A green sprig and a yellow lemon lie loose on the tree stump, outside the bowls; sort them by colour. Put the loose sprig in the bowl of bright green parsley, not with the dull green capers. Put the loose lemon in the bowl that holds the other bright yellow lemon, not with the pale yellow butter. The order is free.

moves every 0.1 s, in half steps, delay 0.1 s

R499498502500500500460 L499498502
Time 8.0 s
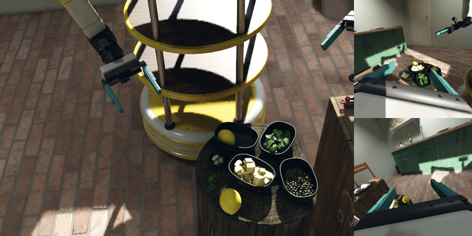C547 R455713470547525415412508454110e404611522 L605713512430528434444536575110e632612578

R507510498502500501460
R520528496505498504460
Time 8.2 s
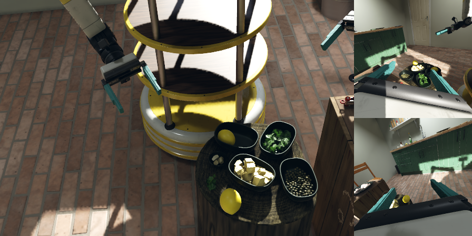C547 R455713469547525415412508454110e404611522 L605713512430528434444536575110e632612578

R536550490508498507460
R550570486514498510478
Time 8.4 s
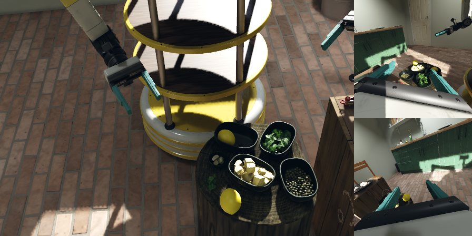C547 R458718469547528416412507453072e406613521 L605713512430528434444536575110e632612578

R561582485519496514500
R563584484520496516500
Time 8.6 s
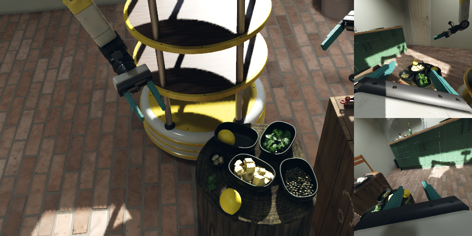C547 R465726467547535419412506452060e410617518 L605713512430528434444536575110e632612578

R563584484520496516500
R563586484522496517500
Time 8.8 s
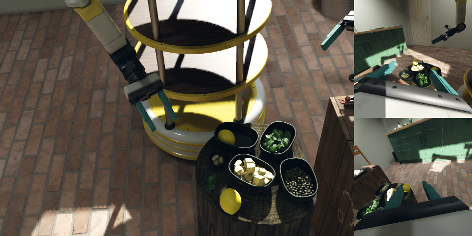C547 R472736464546543422413504451060e418621514 L605713512430528434444536575110e632612578

R562586483522496517500
R561584485522496517500
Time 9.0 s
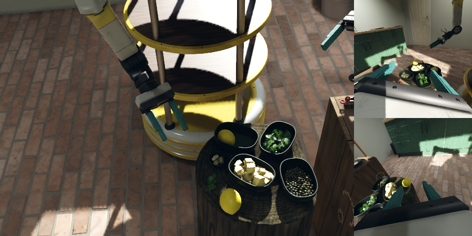C547 R479746462544552427413503450060e426624510 L605713512430528434444536575110e632612578

R561582485520496516500 L498498501
R559580484518498516500
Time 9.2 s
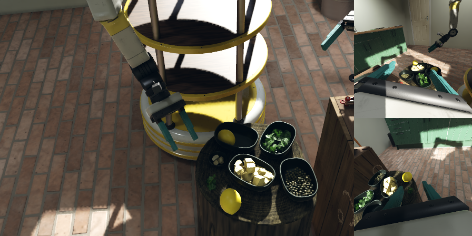C547 R486756460542561432414502449060e435628507 L605713512430528434444536575110e632612578

R550568488515498513500
R536548492512498508500
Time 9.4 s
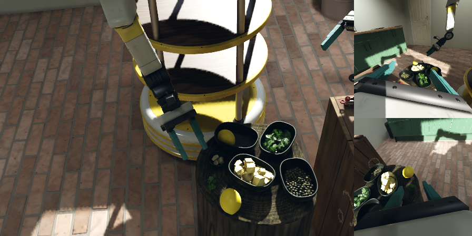C547 R493765459539567437415500448060e444632505 L605713512430528434444536575110e632611578

R520526496
R506508500501500502500
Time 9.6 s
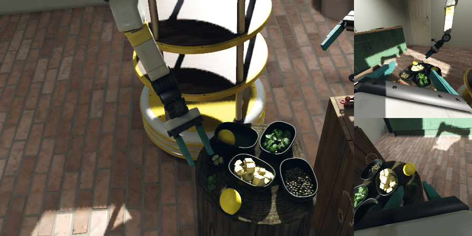C547 R496769458538570440415500447060e450635505 L605713512430528434444536575110e632611578

R499500502
hold
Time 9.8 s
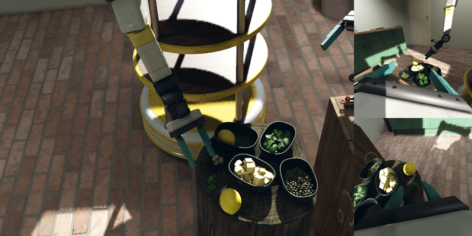C547 R497770458537571440415500447060e451636505 L605713512430528434444536575110e632611578

hold
hold
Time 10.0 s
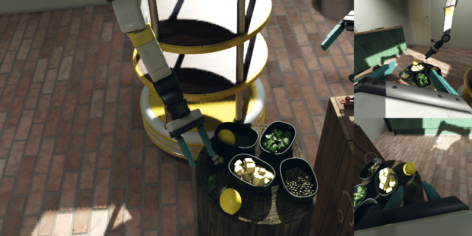C547 R497770458537571440415500447060e451636504 L605713512430528434444536575110e632611578

hold
R498498501
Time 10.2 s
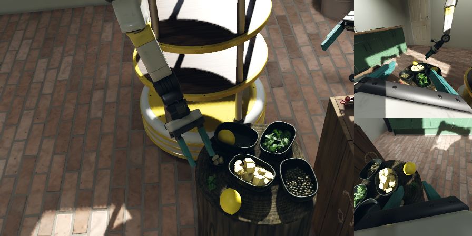C547 R497770458537571440415500447060e451636504 L605713512430528434444536575110e632611578

hold
R498498501
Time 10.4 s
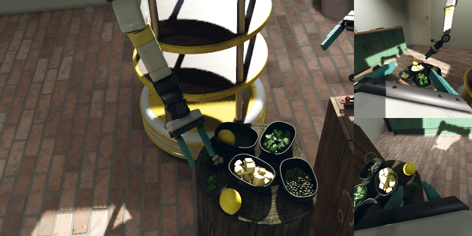C547 R497770458537571440415500447060e451636504 L605713512430528434444536575110e632611578

hold
hold
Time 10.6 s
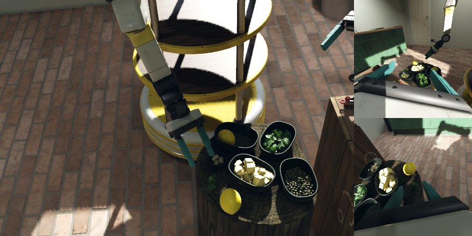C547 R496770458537571440415500447060e451636504 L605713512430528434444536575110e632611578

R504510495500500500497
R510526486500500500496
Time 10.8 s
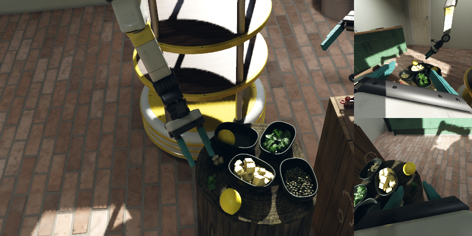C547 R496770457537571440415500447060e451636504 L605713512430528434444536575110e632611578

R518542474
R520554468
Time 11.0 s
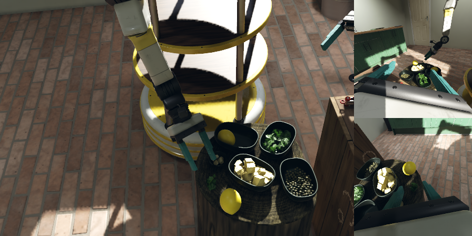C547 R498774455537571440415500447058e452639505 L605713512430528434444536575110e632611578

R519550472500500500497
R515540477
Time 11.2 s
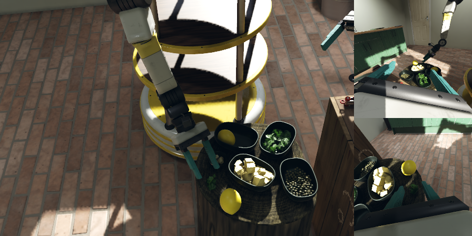C547 R501780451537571440415500447053e455646506 L605713512430528434444536575110e632611578

R512530483
R507520490
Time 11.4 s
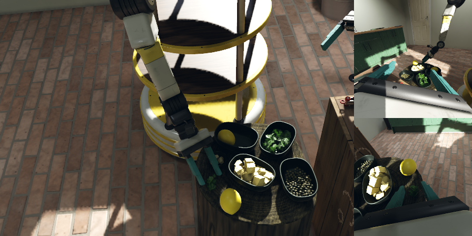C547 R502785449537571440415500447053e456651507 L605713512430528434444536575110e632611578

R504508495
hold
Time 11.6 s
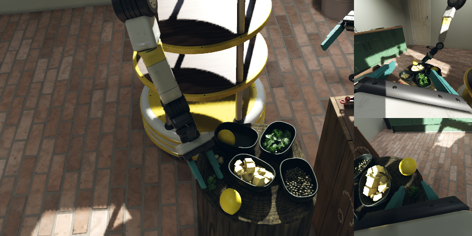C547 R503787448537571440415500447053e457654508 L605713512430528434444536575110e632611578

R498498499500500500497
R498498501500500500496
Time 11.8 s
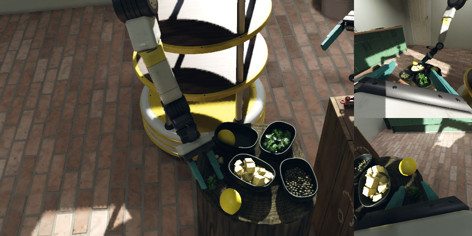C547 R503787448537571440415500447053e458655508 L605713512430528434444536575110e632611578

hold
hold
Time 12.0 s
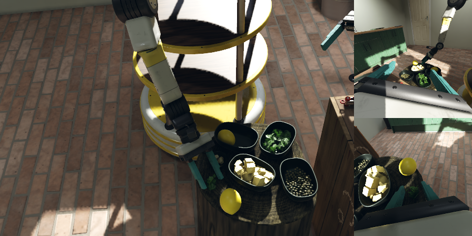C547 R503787448537571440415500447053e457655508 L605713512430528434444536575110e632611578

R500498500500500500497
hold
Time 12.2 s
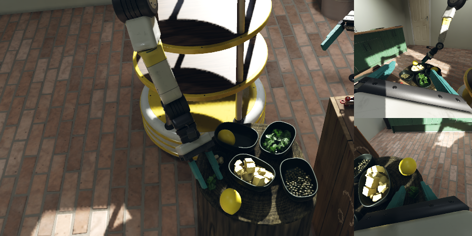C547 R503787448537571440415500447047e457655508 L605713512430528434444536575110e632611578

R499498502498500499497
hold
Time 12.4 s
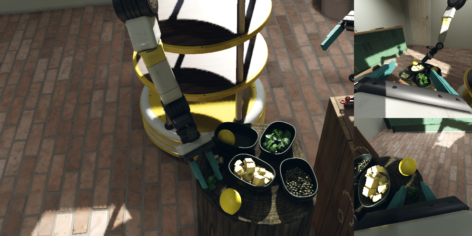C547 R503787448537571440415500447044e458655508 L605713512430528434444536575110e632611578

R498500501500500500497
hold
